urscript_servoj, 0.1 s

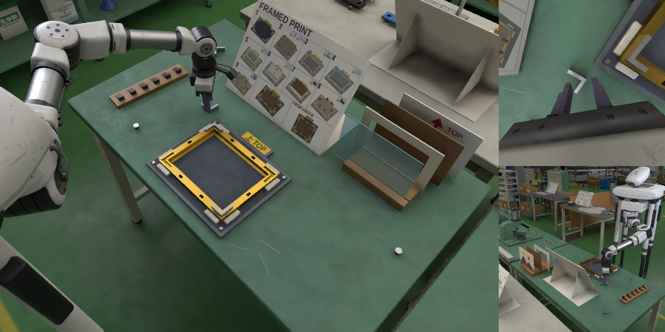R joints -43 95 109 81 81 72 27, 824 47 45, -1 -1 -100, -89 -46 1, 36. Torso joints 672. Base. Camera 91 -531 931, 52 30 -80, 51 -86 1
servoj([-0.7536, 1.6557, 1.8970, 1.4143, 1.4224, 1.2651, 0.4741])
rq_move(171)
set_torso([0.672])
set_base([0.000, 0.000, 0.0000])

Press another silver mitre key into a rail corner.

servoj([-0.7445, 1.6312, 1.9151, 1.4009, 1.4400, 1.2434, 0.4735])
set_base([0.000, 0.000, -0.0001])
